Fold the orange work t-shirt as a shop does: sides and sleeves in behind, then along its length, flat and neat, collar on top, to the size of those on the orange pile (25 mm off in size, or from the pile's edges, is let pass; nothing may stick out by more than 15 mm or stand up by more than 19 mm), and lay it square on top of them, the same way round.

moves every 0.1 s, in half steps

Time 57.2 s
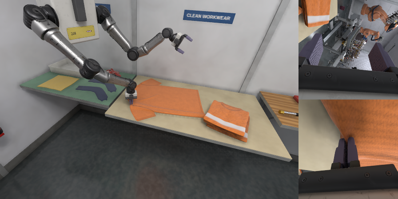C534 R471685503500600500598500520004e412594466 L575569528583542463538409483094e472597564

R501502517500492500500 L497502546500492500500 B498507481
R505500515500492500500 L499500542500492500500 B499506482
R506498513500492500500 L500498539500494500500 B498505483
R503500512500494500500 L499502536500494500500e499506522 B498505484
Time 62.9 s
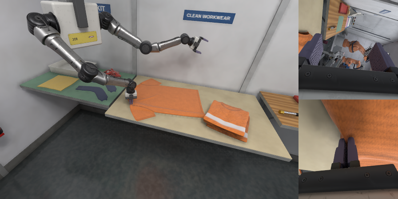C534 R470684503500600500598500521004e409601464 L620577568595531502531405500094e497586571

Re501520478 L500532500e500532500
Re503522477 L500532500e500534500
Re503522477 L500534500e500536500
Re503524479 L500538500e500538500
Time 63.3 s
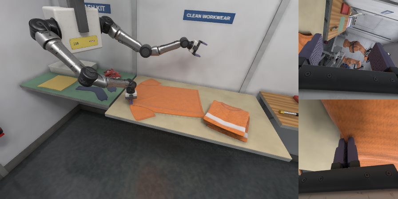C534 R471684503500600500598500520004e409606459 L620584568595531502531405500094e497593571

Re503524479 L498538501e500538500
Re503524479 L500540500e500540500
Re504524480 L500542500e500542500
R500498500e504526480 L500544500e500542500
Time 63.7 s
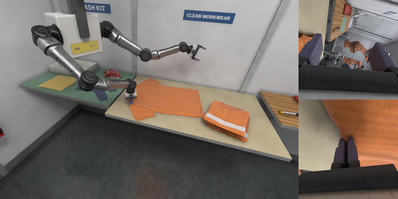C534 R470685503500600500598500520004e410611455 L620593568595531502531405500094e497602571

Re503526483 L500544500e500544500
Re505526482 L500544500e500544500
Re506526484 L500544500e500544500
Re504526485 L500546500e500546500
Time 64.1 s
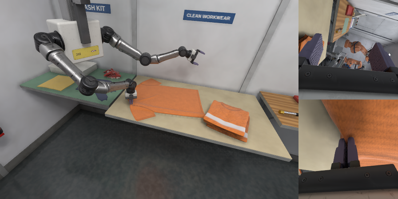C534 R470684503500600500598500520004e411617451 L620604568595531502531405500094e497611571

Re505524487 L498546501e498546501
Re505524487 L498546501e497544499
Re506522489 L500548500e499544498
Re506524489 L502548499e500544500
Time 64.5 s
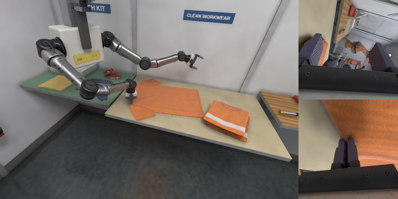C534 R471684503500600500598500520004e412622448 L620614569595531502531405500094e497621571

Re506526489 L500548500e498544501
Re504524489 L498542501e500542500
Re505522491 L499540498e500542500
Re507522490 L500542500e500542500
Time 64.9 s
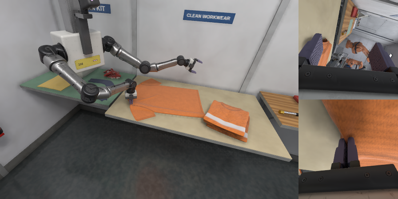C534 R470684503500600500598500520004e413627445 L620623569595531502531405500094e497631571

Re505524491 L500542500e500542500
Re506524493 L500540500e500542500
Re506522493 L500542500e500542500
Re506522493 L500542500e500542500
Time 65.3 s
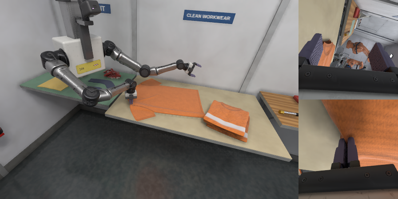C534 R471684503500600500598500520004e415633443 L620632568595531502531405500094e497640571

Re506522493 L500540500e500542500
Re506522493 L500540500e500542500
R498502501e506522495 L500538500e500542500
Re506522495 L498536501e500542500
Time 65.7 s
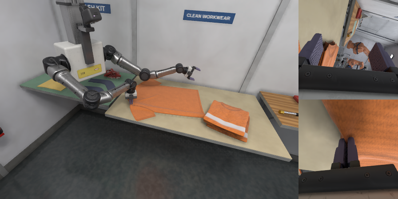C534 R470684503500600500598500520004e416637442 L620642568595531502531405500094e497649571

Re505522496 L498534501e500540500
Re505518496 L500532500e500534500
Re505516497 L500530500e500530500
Re504514498 L500528500e500528500
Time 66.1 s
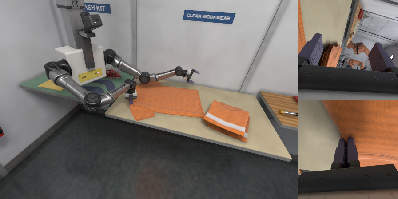C534 R470684503500600500598500520004e417642441 L620649568595531502531405500094e497657571

Re504514498 L500528500e500526500
Re504512498 L500526500e500524500
Re504512498 L500522500e500522500
Re502510499 L500520500e500520500
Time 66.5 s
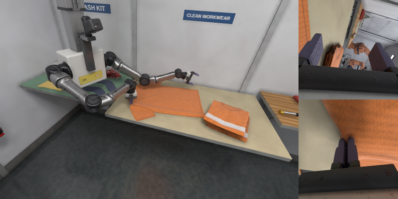C534 R470684503500600500598500520004e418644441 L620654568595531502531405500094e497662571

R500502500e502508499 L500518500e500516500
Re502508499 L500514500e500514500
L500512500e500512500
L500510500e500508500
